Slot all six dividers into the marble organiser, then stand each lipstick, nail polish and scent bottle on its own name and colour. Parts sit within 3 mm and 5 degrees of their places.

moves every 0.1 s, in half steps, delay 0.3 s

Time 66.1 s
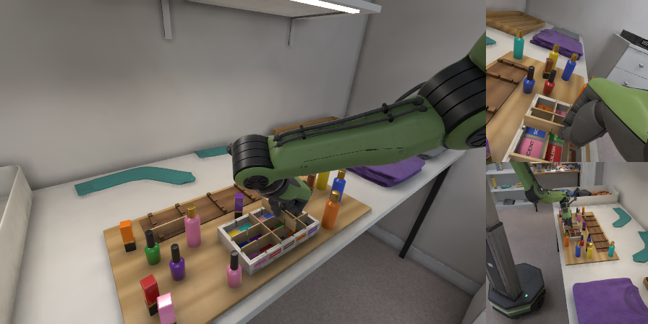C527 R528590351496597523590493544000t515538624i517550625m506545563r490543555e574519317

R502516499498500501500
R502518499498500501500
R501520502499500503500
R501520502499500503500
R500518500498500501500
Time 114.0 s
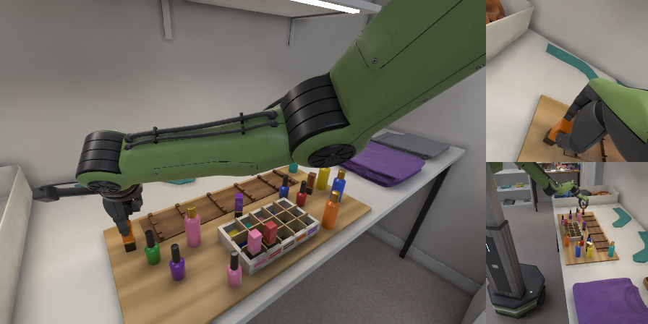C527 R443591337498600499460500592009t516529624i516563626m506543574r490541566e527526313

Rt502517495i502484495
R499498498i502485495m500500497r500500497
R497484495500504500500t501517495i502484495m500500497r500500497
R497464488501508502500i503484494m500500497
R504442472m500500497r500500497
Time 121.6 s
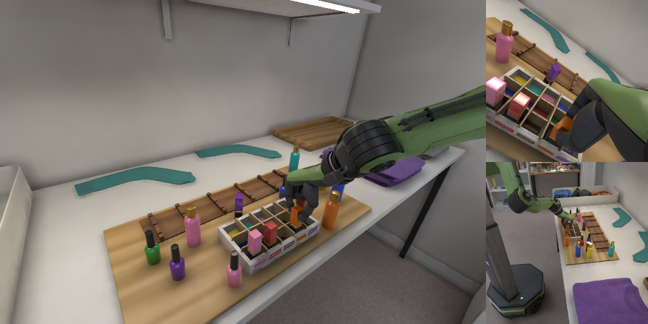C527 R536588348499600498442501582007t517531624i515561626m507545563r490544555e621511333

R502504496
R501506497
R501504497500500500500
hold
hold
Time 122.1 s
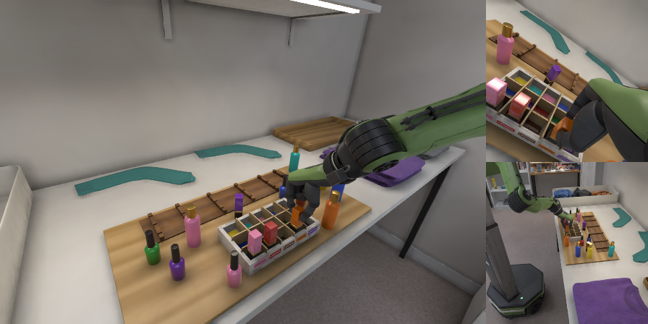C527 R536588348498600497442501582007t516530624i515561626m507544563r490544555e621511333

Rt500508498i501492498
Rt501500500i500499500
Rt500499500i500501500
Rt500497500i500502500
Rt500497500i500504500
Rt500494500i500508500m500500502r500499502
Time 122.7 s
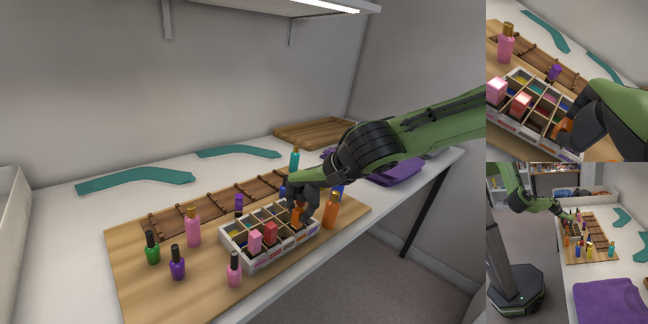C527 R536588348498600497442501582009t516529624i515562626m507544563r490544555e621511333

R500500500t500496500i500507499m500499505r500497506
Rt499498500i500504499m500499504r500497507
Rm500499507r500498507
Rm500500506r500499505
R500494500500504500500m500500506r500500503
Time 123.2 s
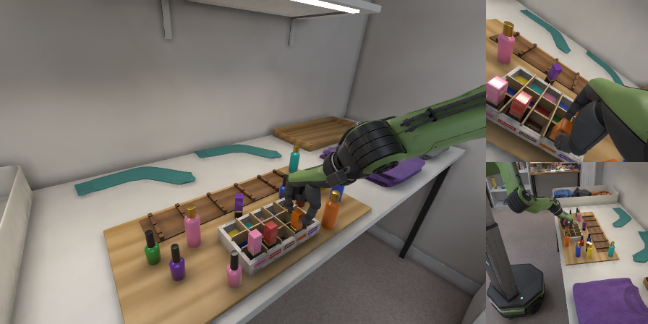C527 R536589348498600497442501582018t516524624i515569626m507544565r490542558e621511333

R500482500500510500500m500500502
R500472500500516500500m500500501r500500501
R498468501502520499500
R492468510504518500500
R478468525509510499500
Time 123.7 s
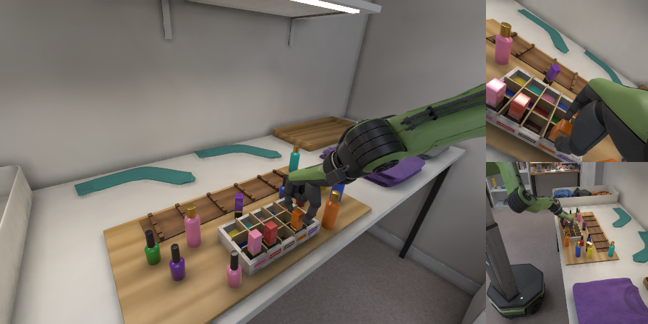C527 R536586348497600497446501584018t515524624i515570625m507543573r490540565e621510334

R469474537511512498500
R466486544510522497500
R464496545505532497500
R464502545502536499500
R464506545499538498500
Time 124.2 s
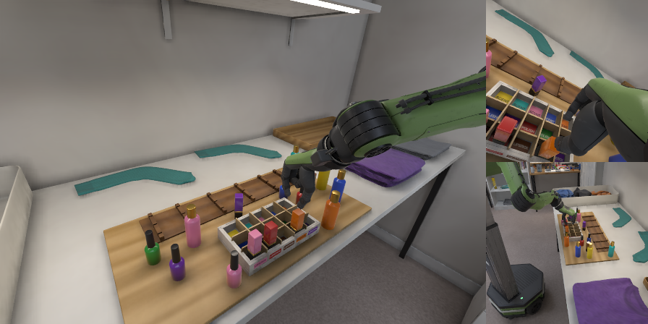C527 R532579353498600503458496591018t515524624i515570625m507543574r490540566e614513335

R463508548498538497500
R465510547496536498500
R469510545496534498500
R473512540497526499500
R475512536497516499500
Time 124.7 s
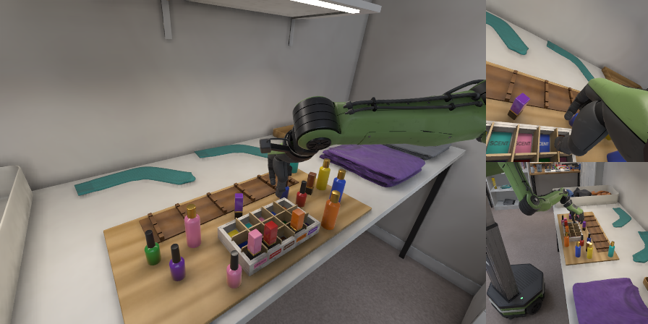C527 R524580364501600504486496599018t515524624i515570625m507543574r490540566e601524331

R482510525497508499500
R493504511
R499500503
hold
hold
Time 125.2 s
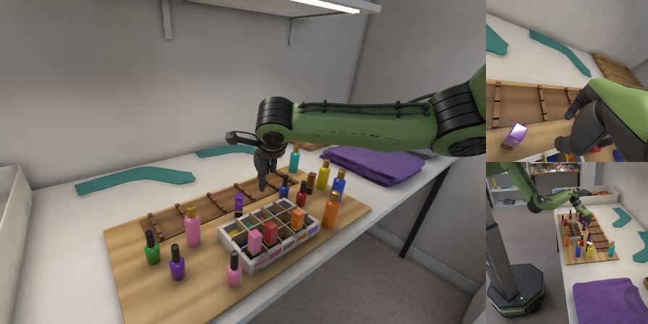C527 R517584373503600500506500600018t515524624i515570625m507543574r490540566e586528330

hold
hold
R499500503
hold
hold
hold
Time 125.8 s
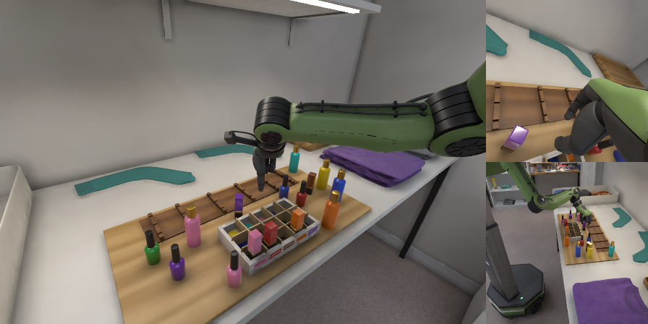C527 R517584373503600500506500600018t515524624i515570625m507543574r490540566e586528330

B500500505
B500500518
B500500534
B500500541
B500500532
R499498498
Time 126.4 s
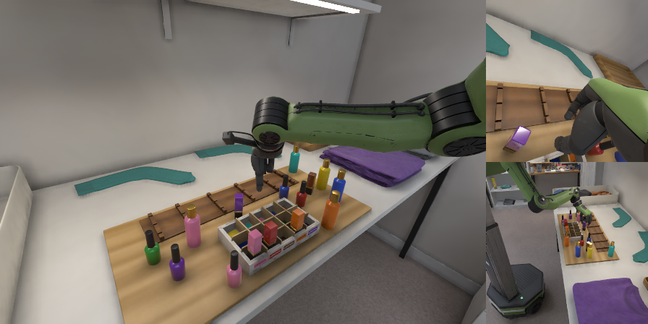C527 R513584372503600500503500600018t515524624i515570625m507543574r490540566e582528330

R503498501
hold
hold
hold
R499500498500500500500
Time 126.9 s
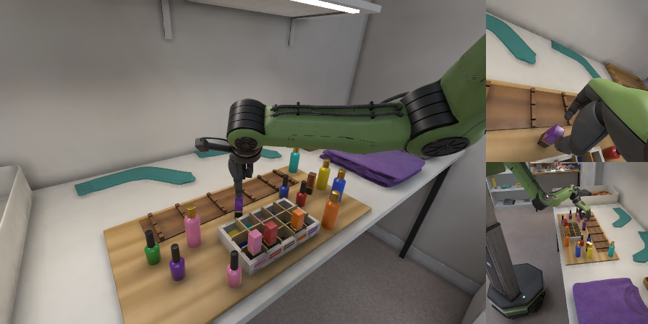C527 R502584365503600500496500600018t515524624i515570625m507543574r490540566e576528329

hold
hold
hold
hold
R500504500501500506500
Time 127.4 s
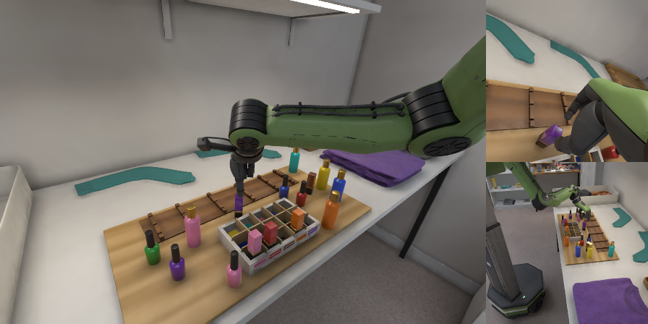C527 R503584366503600500496500600018t515524624i515570625m507543574r490540566e576528329

R500508500502498511500
R502512499501498509500
R499514498499498505500
R498518497498498504500
R499520498499498505500
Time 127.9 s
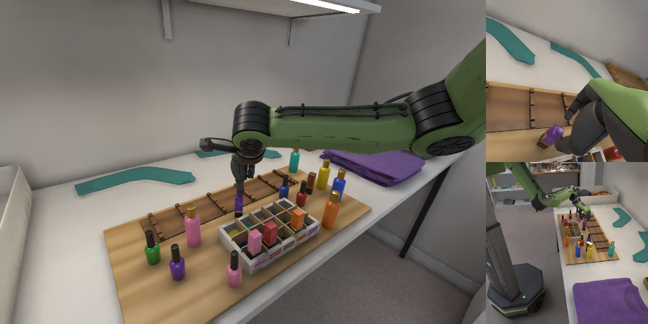C527 R503585366499600501495499600018t515524624i515570625m507543574r490540566e579528330

R502520499499498510500
R503520501498500513500
R503514501
hold
hold
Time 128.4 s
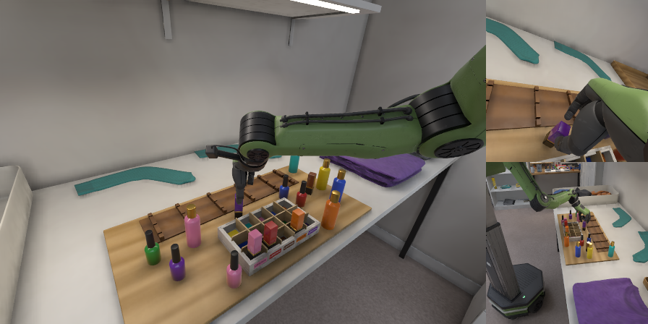C527 R502590365492600499494500600018t515524624i515570625m507543574r490540566e581528329

hold
hold
Rt500504500i500497500
Rt500505500i500496500
Rt500505500
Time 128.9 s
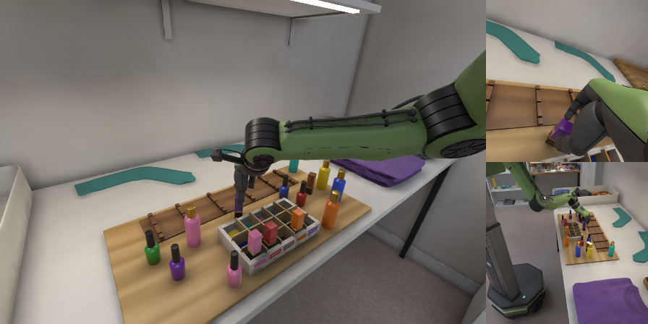C527 R503591366490600499494500600018t515524624i515570625m507543574r490540566e582528329

Rt500505500i500496500
Rt500504500i500496500
Rt500504500i500496500
Rt500502500i500496500
Rt500505499i500495499
Rt501511496i502490496m500500498r500500497
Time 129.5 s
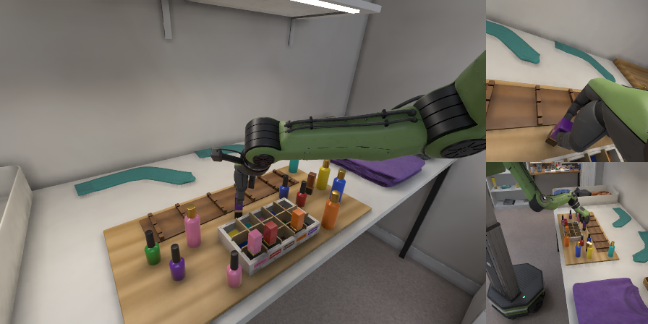C527 R503591366490600499494500600009t515531625i515565625m507543574r490540566e582528329

Rt501517494i502485495m500500497
Rm500500497r500500497
Rm500500497r500500497
Ri502485495m500500497r500500497
Ri503484495m500500497r500500497
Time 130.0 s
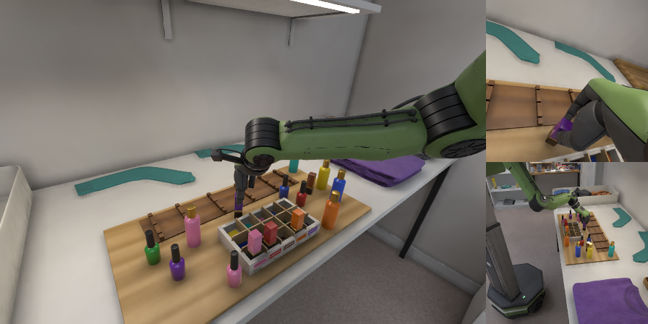C527 R503591366490600499494500600006t515533624i515563625m507543571r490540563e581528329

hold
R500498500m500500497r500501497
R500490500e500490500
R500474500m500500497r500501498e500474500
R499458498e501460502
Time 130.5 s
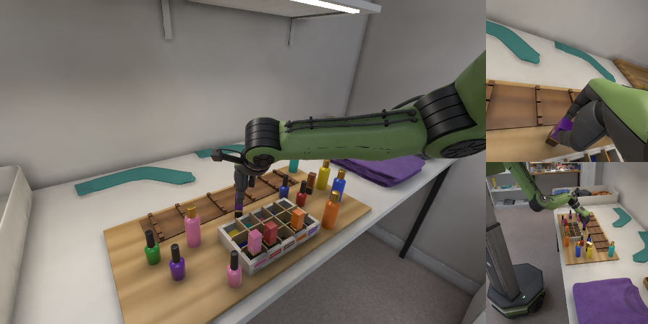C527 R503591366490600499494500600006t515533624i516563625m507543567r490540560e581528329

R499446498m500501498r500501499e502454503
R500442500e503450505
R501446502e502450503
R501450502498500501500m500501499r500501499e503452501
R500456500e502454499
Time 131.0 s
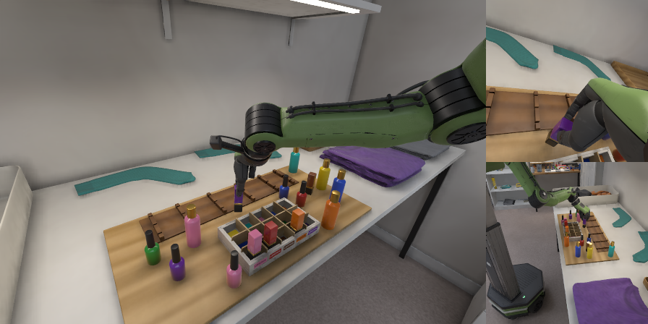C527 R502581365490599499494500600006t515533624i516563625m507544564r490542557e582518329

R500468500e500460496
hold
R500496500
hold
R500498500
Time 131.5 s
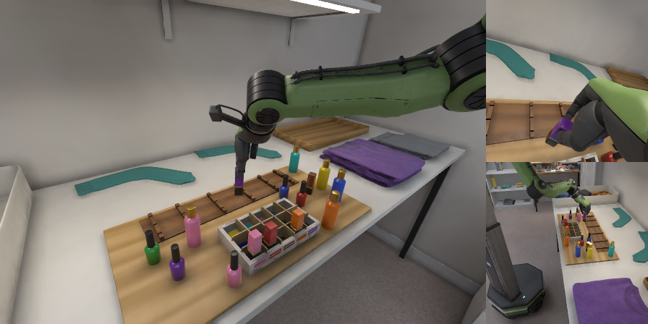C527 R502571366490599499494500600007t515533624i516563625m507545563r490543556e582508329

hold
R502498496500498500500t503515496
R511496487500494500500
R522496478502488499500
R528496474503478501500
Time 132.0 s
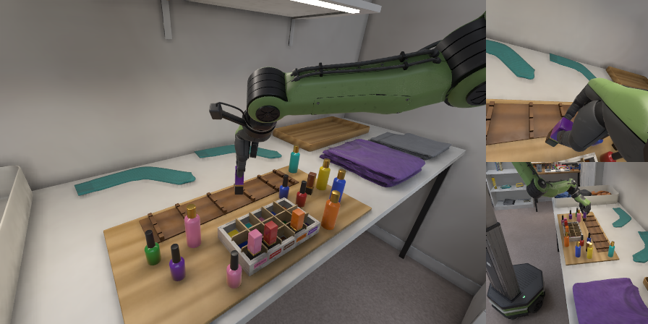C527 R503571366490599499494500600007t515533624i516563625m507545563r490543556e582508329

R531494470504470502500
R536492467504466502500
R537490464504464502500
R537492464503464501500
R535492465500462500500
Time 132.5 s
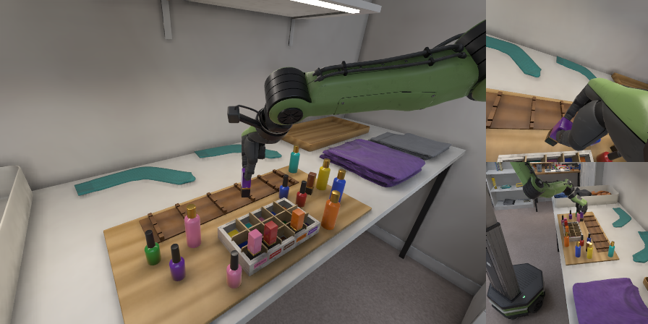C527 R509569360489599500477498597007t516533624i516563625m507545563r490543556e594503331

R535492465500462500500
R535492465499464498500
R535492465499466498500
R533492466498468497500
R528496474498474497500
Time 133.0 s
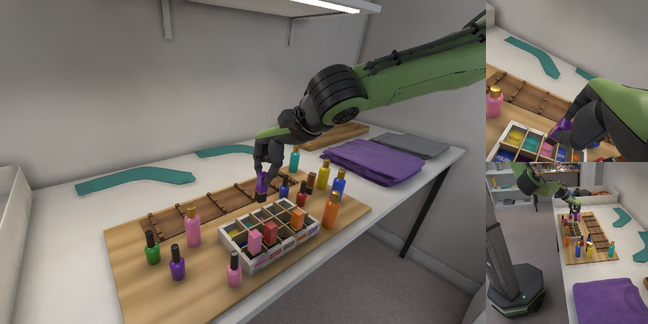C527 R518567351489599498447496584007t516533624i516563625m507545563r490543556e606491338

R519498481498480497500
Rt501515495
hold
R502500499498500501500
hold
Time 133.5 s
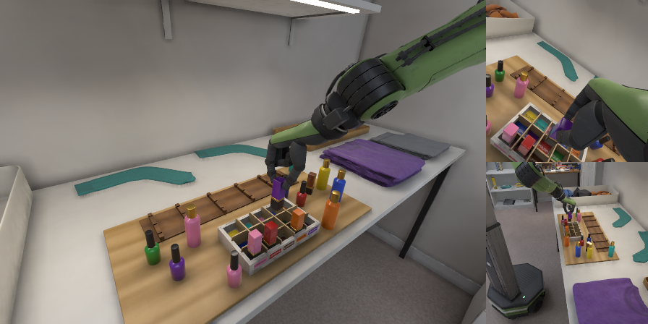C527 R524566345493600494428499570007t516533624i516563625m507545563r490543556e610482343

hold
B500500499
B500500489
B500500471
B500500452
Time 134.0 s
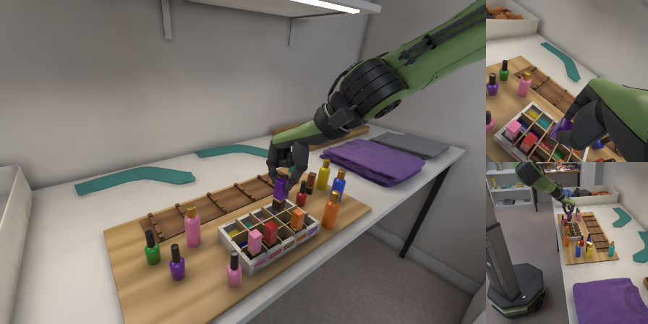C527 R525566344492599493428499570007t516533624i516563625m507545563r490543556e610481344

B500500445
R504500502 B500500449
B500500464
R497498499 B500500484
R493498497
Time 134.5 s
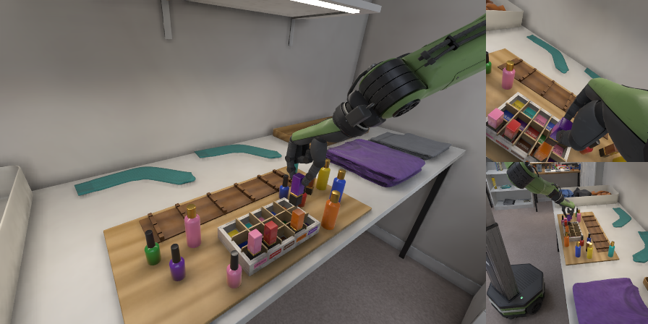C527 R540566352491599494438499578007t516533624i516563625m507545563r490543556e626481339

hold
hold
hold
hold
R500512500502496499500
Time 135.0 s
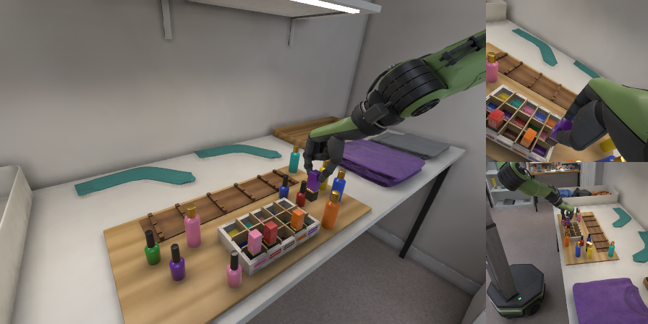C527 R545566354491599495442499581007t516533624i516563625m507545563r490543556e629481338

R500526500502494499500
R502544499502494499500
R502552499
R500548500499502498500
R498538501499506498500
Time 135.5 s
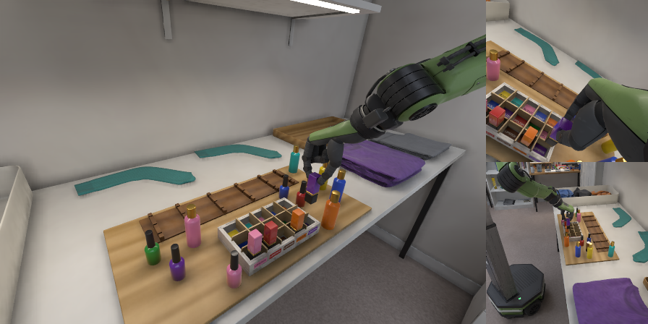C527 R545569354492600495439499579007t516533624i516563625m507545563r490543556e629487334

R498532501
R498530501
R500530500
R500530500500502500500
R500530500
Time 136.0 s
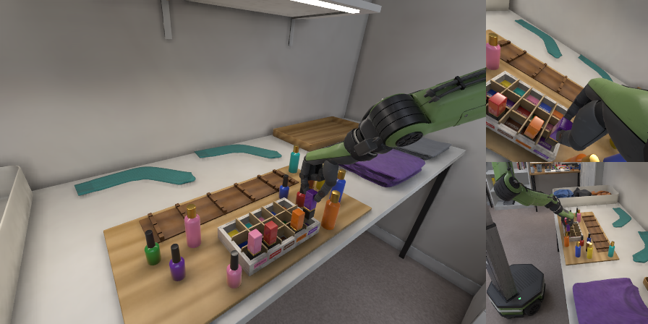C527 R545580354493600495441500580007t516533624i516563625m507545563r490543556e627497325

R498528501500500500500
R498518501
hold
hold
Rt500511496i501488496
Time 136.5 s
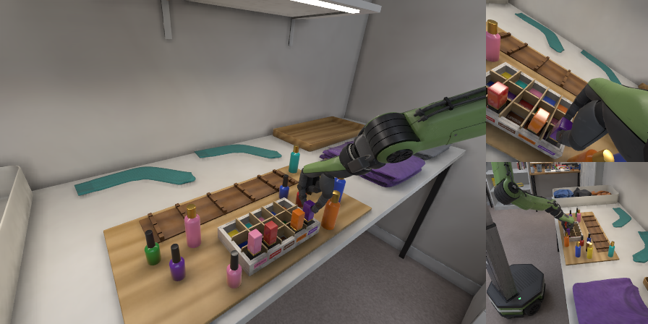C527 R545588354493600494441500581007t516533624i516563625m507545563r490543556e625502320

Rt500504499i500496499
Rt500499500i500501500
Rt501498500i501503500
Rt501497500i501504500
Rt500496500i500504500
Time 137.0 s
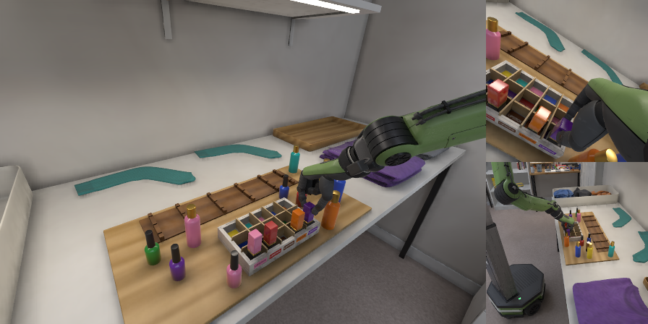C527 R545588354493600495441500581008t516531624i515564625m507545563r490543556e625502320

Rt499494500i499504500m500499505r500498504
Ri499502500m500498507r500497506
Rm499499508r500497507
Rm499500506r500499506
R500498500m500500502
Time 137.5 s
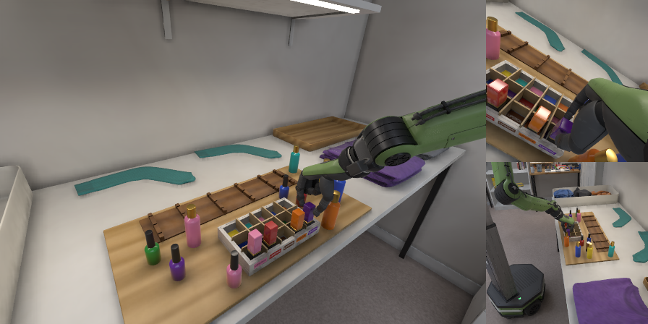C527 R545588354493600495441500581017t516525624i515569625m507544567r490541559e625502320

R500482500500502500500m500500502r500501503
R500466500500504500500m500500502
R503454505499508503500
R508454516498512504500m500500502
R512464535497520507500
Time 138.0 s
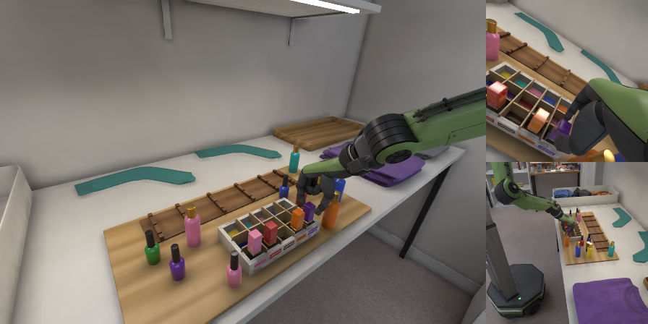C527 R545585354493600495442500581018t515524624i515570625m506543573r490540566e626500322

R517476551497528507500
R520490556497534507500
R518498552497536507500
R516504546499538505500
R514506543499538505500
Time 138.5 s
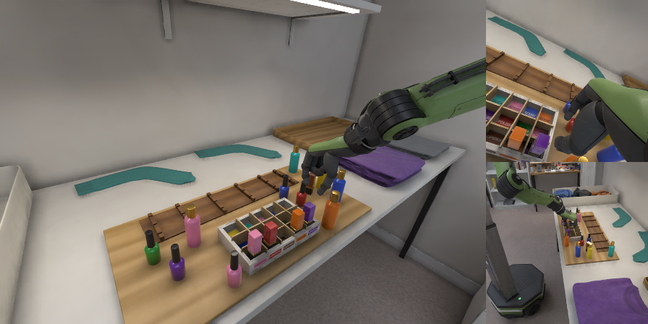C527 R548577363487599494459500591018t515524624i515570625m506543574r490540566e627490332

R514508543499538505500
R515508545500538507500
R515510545500538507500
R514510543501538506500
R512510544501538506500
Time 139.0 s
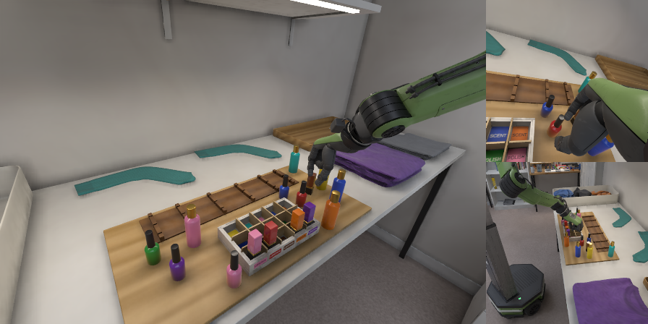C527 R552579375480598498492500600018t515524624i515570625m506543574r490540566e624492333

R512510544502536508500
R515512545502536508500
R515510545502538508500
R515510545502538508500
R514508543504534507500
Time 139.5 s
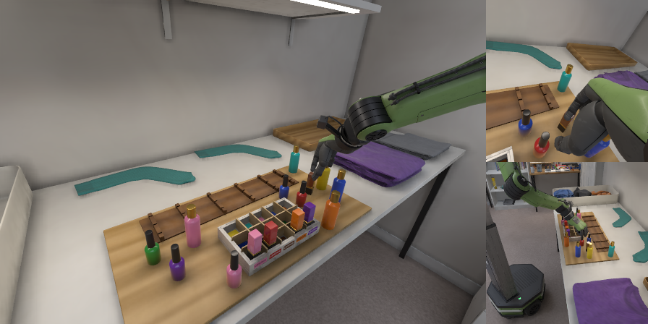C527 R555581385474596505521500598018t515524624i515570625m506543574r490540566e620495332

R513506537503528505500
R509502527504520502500
R507500515
hold
R500498500500500500500
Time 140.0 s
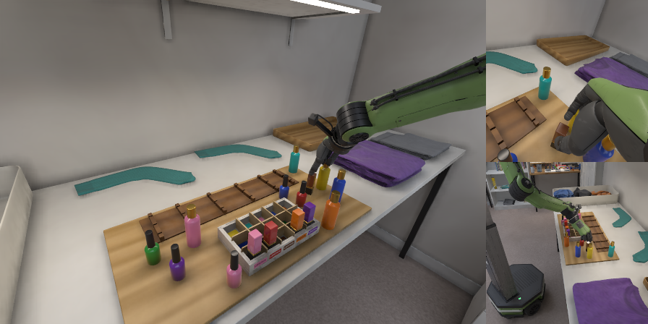C527 R559584396472595516550500587018t515524624i515570625m506543574r490540566e613500332

hold
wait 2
R498504501500502496500
R498508501498502492500
R498512501498504492500
R498512501498506497500
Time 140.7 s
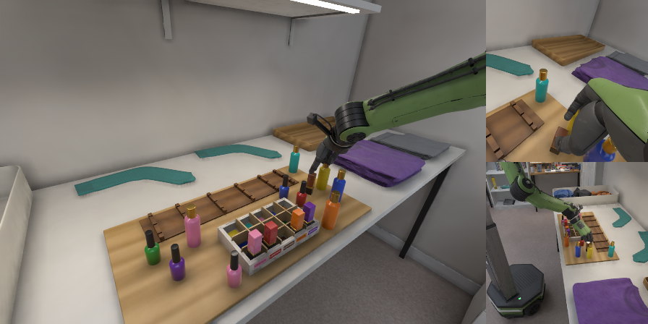C527 R559584397473595517551499586018t515524624i515570625m506543574r490540566e612500332

R498514501497506499500
R500516500496502498500
R500520500495500496500
R500520500496500493500
R497514499497500495500
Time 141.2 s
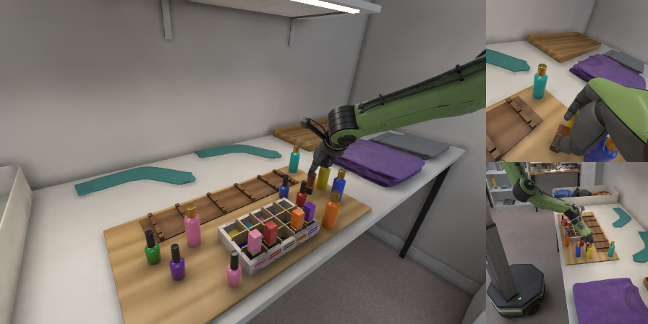C527 R559587397477596516554499584018t515524624i515570625m506543574r490540566e608503331

hold
R500500500
hold
hold
hold
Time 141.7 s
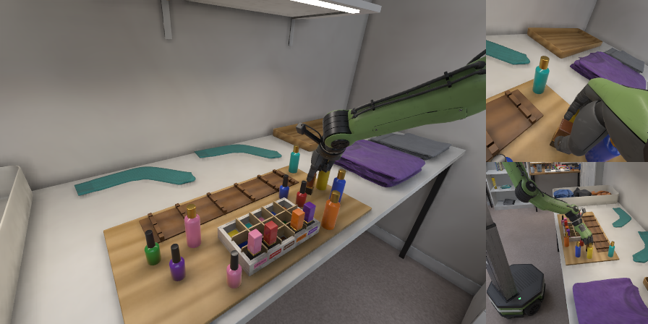C527 R559591397480597513554500584018t515524624i515570625m506543574r490540566e604505330

Rt500505500i500496500
hold
hold
Rt500504500i500496500
Rt500504500i500496500
Ri500496500
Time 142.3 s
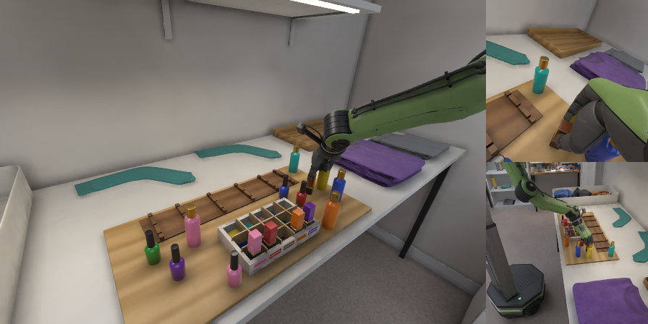C527 R559591397480597513554500584012t516528624i516566625m506543574r490540566e604505330

Rt499500500i500499500
Rt500506498i501494498m500500499r500500499
Rt501513496i502488496m500500497r500500497
Rt501516495i502485495
R497492499502504499500m500500497r500500497
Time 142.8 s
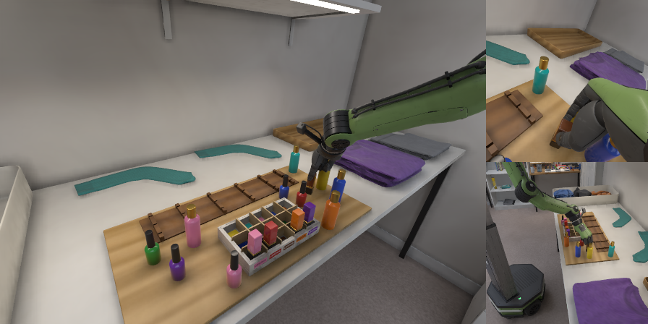C527 R559591397480597513554500584008t515530624i516564625m506543574r490540566e604505330

R493476500503512498500t502515495i502485495m500500497r500500497
R479454501505518497500m500500497
R460430503508518498500m500500497r500500497
R450422502508504498500
R454434497505482497500m500500497r500501497
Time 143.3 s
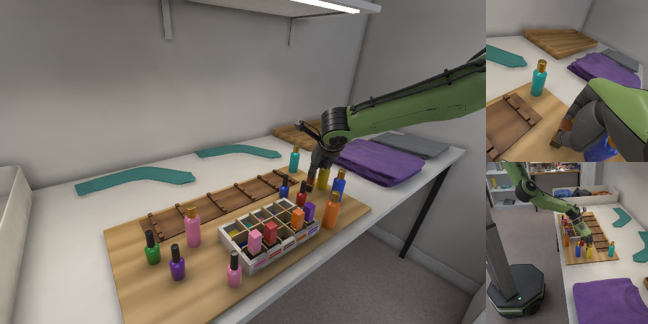C527 R557586398482597516560498580006t515532624i515563625m507544569r490541561e604505331

R466454490505466497500
R472466489503460498500m500500497r500501498
R473472486503460498500
R471476483503460498500m500501498r500501498
R468478477502460499500
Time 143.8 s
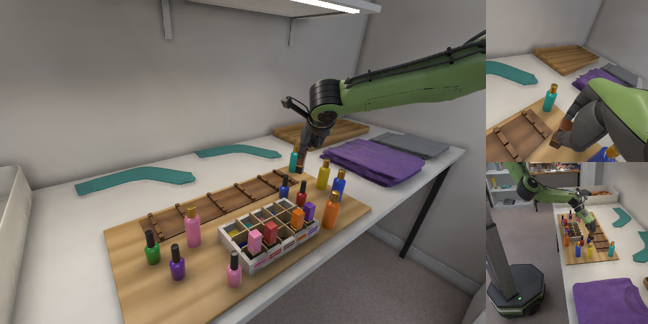C527 R548572397482597519550493586006t516532624i515563625m507544566r490541558e605501335

R464478471502458499500
R459480459501458497500
R456486450499460498500
R455496441497460499500
R458502434497460499500
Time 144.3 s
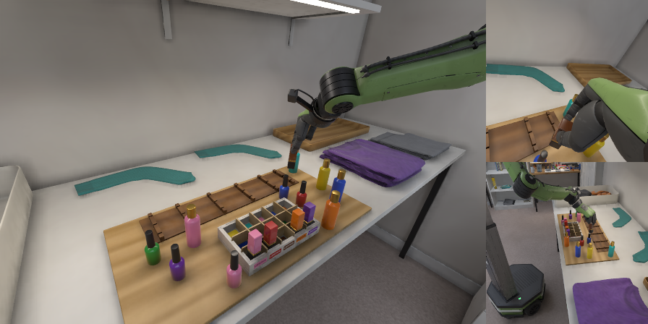C527 R538565390478597513512490599007t516532624i515563625m507545564r490543556e612495337

R463510427496460500500
R466518420496458500500
R471528410496460500500
R480534400495464499500
R491540396495464499500
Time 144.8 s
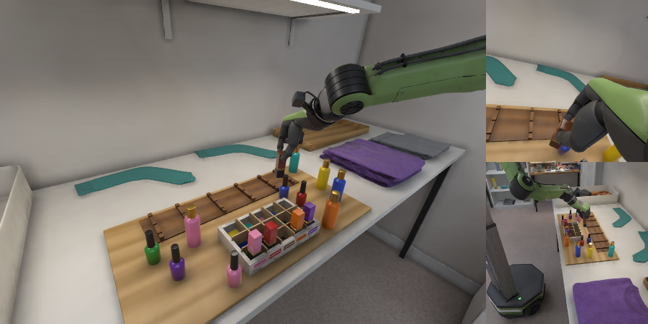C527 R528566373476597502476492597007t516532624i515563625m507545564r490543556e615498333

R503542396495464499500
R514538410497468499500
R520530429497476499500
R519520454497486499500
R512510477
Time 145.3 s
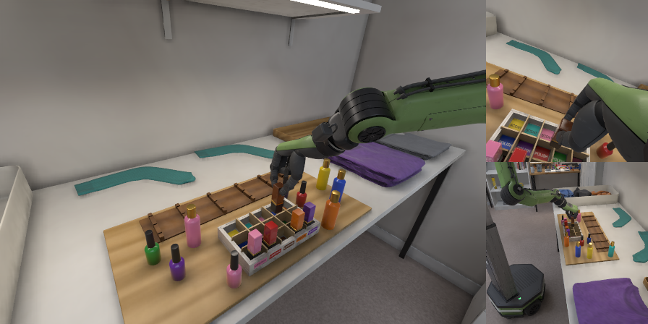C527 R526575348478597491447496585007t516532624i515563625m507545564r490543556e619506319

hold
hold
hold
hold
hold
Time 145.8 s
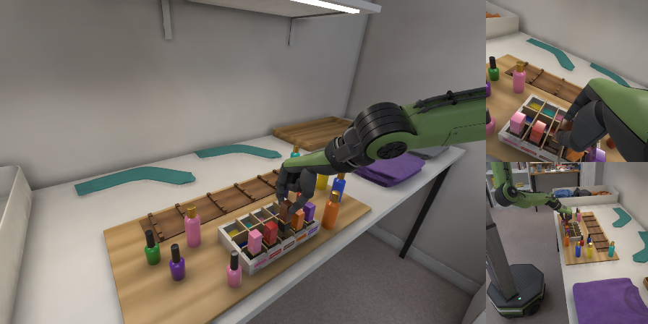C527 R528578342479597488442497581007t516532624i515563625m507545564r490543556e622507315

R501500497
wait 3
R498504501
R498510501
R498518501
R500524500499500498500
